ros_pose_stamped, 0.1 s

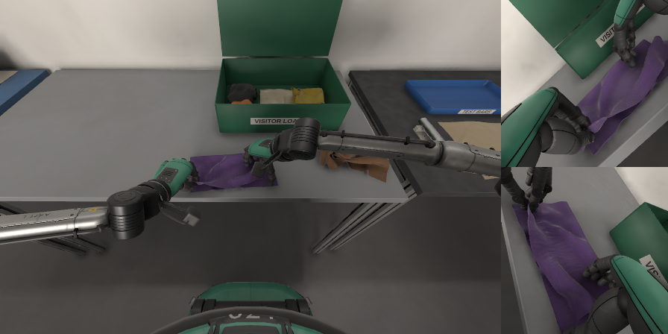R 456 -25 17, -3 -2 -100, 75 66 -3, 83, tips 15 -1 124, 21 95 125, 4 99 125, -13 95 122, -27 94 107. L 420 158 21, 33 -6 -94, -92 20 -33, 0, tips 16 -41 125, 21 -52 126, 4 -49 126, -13 -47 122, -28 -49 110. Base. Head 0 46. Camera 138 0 473, 59 0 -81, 0 -100 0
right_pose: {position: {x: 0.4565, y: -0.0254, z: 0.0169}, orientation: {x: -0.413, y: -0.910, z: 0.013, w: 0.010}}
right_gripper: {position: 0.0832}
right_thumb: {thumb_x: 0.0152, thumb_y: -0.0014, thumb_z: 0.1242}
right_index: {index_x: 0.0211, index_y: 0.0950, index_z: 0.1254}
right_middle: {middle_x: 0.0038, middle_y: 0.0986, middle_z: 0.1249}
right_ring: {ring_x: -0.0129, ring_y: 0.0952, ring_z: 0.1216}
right_little: {little_x: -0.0275, little_y: 0.0942, little_z: 0.1074}
left_pose: {position: {x: 0.4198, y: 0.1580, z: 0.0205}, orientation: {x: -0.617, y: 0.768, z: -0.129, w: 0.110}}
left_gripper: {position: 0.0000}
left_thumb: {thumb_x: 0.0157, thumb_y: -0.0410, thumb_z: 0.1251}
left_index: {index_x: 0.0207, index_y: -0.0523, index_z: 0.1262}
left_middle: {middle_x: 0.0041, middle_y: -0.0492, middle_z: 0.1257}
left_ring: {ring_x: -0.0127, ring_y: -0.0474, ring_z: 0.1219}
left_little: {little_x: -0.0278, little_y: -0.0490, little_z: 0.1096}
base: {forward: 0.0000, left: 0.0000, turn_left: 0.000}
head: {pan: 0.001, tilt: 0.798}

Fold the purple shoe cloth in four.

right_pose: {position: {x: 0.4591, y: -0.0226, z: 0.0208}, orientation: {x: -0.412, y: -0.908, z: 0.069, w: 0.037}}
right_gripper: {position: 0.0729}
right_thumb: {thumb_x: 0.0152, thumb_y: 0.0086, thumb_z: 0.1252}
right_index: {index_x: 0.0211, index_y: 0.0900, index_z: 0.1264}
right_middle: {middle_x: 0.0038, middle_y: 0.0966, middle_z: 0.1259}
right_ring: {ring_x: -0.0129, ring_y: 0.0917, ring_z: 0.1216}
right_little: {little_x: -0.0272, little_y: 0.0932, little_z: 0.1079}
left_pose: {position: {x: 0.4202, y: 0.1582, z: 0.0203}, orientation: {x: -0.617, y: 0.768, z: -0.129, w: 0.110}}
left_thumb: {thumb_x: 0.0164, thumb_y: -0.0582, thumb_z: 0.1187}
left_index: {index_x: 0.0199, index_y: -0.0415, index_z: 0.1222}
left_middle: {middle_x: 0.0045, middle_y: -0.0440, middle_z: 0.1231}
left_little: {little_x: -0.0277, little_y: -0.0490, little_z: 0.1096}
base: {forward: 0.0001, left: 0.0000, turn_left: 0.000}
head: {pan: 0.001, tilt: 0.796}
